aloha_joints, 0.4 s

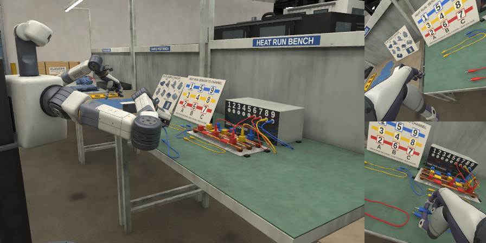R joints 39 72 -34 131 47 -79 85, 506 -303 892, 21 26 -94, 87 -48 5, 0, tips 18 35 106, 19 57 108, 6 44 64, -10 41 58, -21 41 52. L joints 88 36 -64 105 60 -97 60, 581 128 1003, 0 0 -100, -100 0 0, 96, tips 15 12 123, 21 -106 124, 4 -106 125, -13 -107 122, -28 -104 102. Torso joints 571. Base. Camera -511 -1196 1252, 78 58 -23, 60 -80 0
[1.528, 0.625, -1.125, 1.829, 1.044, -1.701, 1.043, 1.00, 0.015, 0.012, 0.123, 0.021, -0.106, 0.124, 0.004, -0.106, 0.125, -0.013, -0.107, 0.122, -0.028, -0.104, 0.102, 0.681, 1.256, -0.598, 2.279, 0.816, -1.373, 1.480, 0.00, 0.018, 0.035, 0.106, 0.019, 0.057, 0.108, 0.006, 0.044, 0.064, -0.010, 0.041, 0.058, -0.021, 0.041, 0.052, 0.571, 0.000, 0.000, 0.000]

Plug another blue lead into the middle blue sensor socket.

[1.528, 0.625, -1.125, 1.828, 1.044, -1.701, 1.044, 1.00, 0.015, 0.012, 0.123, 0.021, -0.106, 0.124, 0.004, -0.106, 0.125, -0.013, -0.107, 0.122, -0.028, -0.104, 0.102, 1.093, 1.059, -0.707, 1.956, 0.792, -1.675, 0.846, 0.00, 0.018, 0.039, 0.104, 0.019, 0.053, 0.106, 0.006, 0.045, 0.063, -0.010, 0.043, 0.057, -0.021, 0.041, 0.053, 0.571, 0.000, 0.000, 0.000]
